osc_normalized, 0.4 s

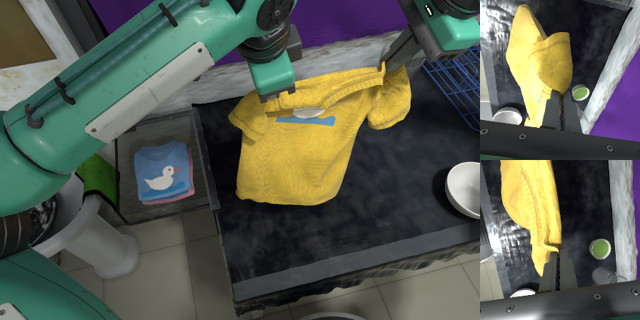R 539 -108 1171, 24 20 -95, 97 0 25, 2. L 542 91 1171, 24 -20 -95, 97 -1 25, 3. Base. Camera 205 209 1536, 52 -9 -85, -25 -97 -6

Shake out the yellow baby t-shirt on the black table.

[-0.016, 0.003, 0.009, 0.000, 0.000, 0.000, 0.98, -0.016, -0.001, 0.008, 0.000, 0.000, 0.000, 0.94, -0.001, 0.000, 0.000]
